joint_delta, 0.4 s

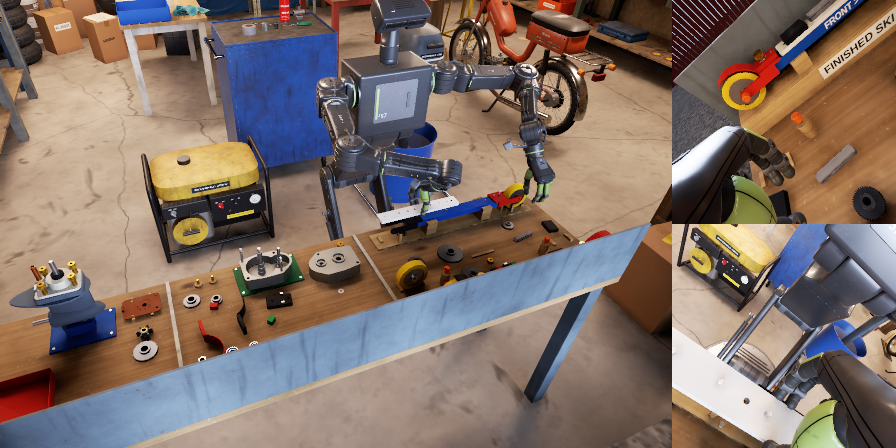R joints 83 15 -90 73 117 -105 -118, 413 -52 161, -1 0 -100, -100 0 1, 37, tips 14 19 124, 24 71 125, 6 71 125, -10 43 56, -22 42 51. L joints 79 80 -95 113 55 -48 47, 469 371 135, 0 0 -100, -100 1 0, 33, tips 15 -23 125, 23 -71 126, 7 -71 126, -10 -41 63, -21 -39 59. Torso joints 440. Base. Camera 1438 -772 1089, -71 30 -64, 37 93 1

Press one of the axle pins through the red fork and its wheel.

R500501500503501501502485t502520495i499490498m500490496r500500500l500500500 L542326491311564491457501t500500500i500500500m500500500r500500502l501500501 B500500500
